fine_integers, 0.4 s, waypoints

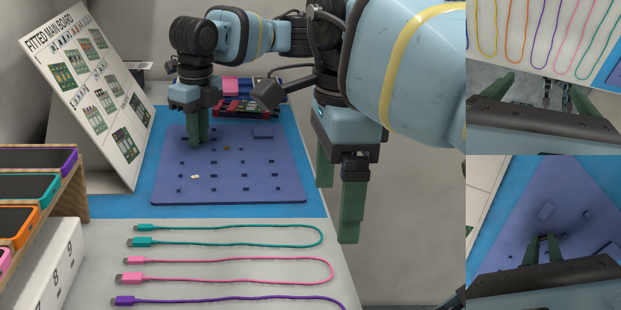R 571 -256 23, -1 -1 -100, -64 -77 1, 17. L 404 226 142, 0 0 -100, 0 -100 0, 110. Base. Camera 537 722 426, -3 -91 -41, -100 4 0
57134,-25604,2256,29439,-10602,-134,1732,40449,22580,14156,31406,-3,-2,11000,0,0,0

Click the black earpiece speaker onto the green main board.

56169,-26728,4506,29535,-10346,-126,1481,40448,22580,14155,31405,-3,-2,11000,17,1,0
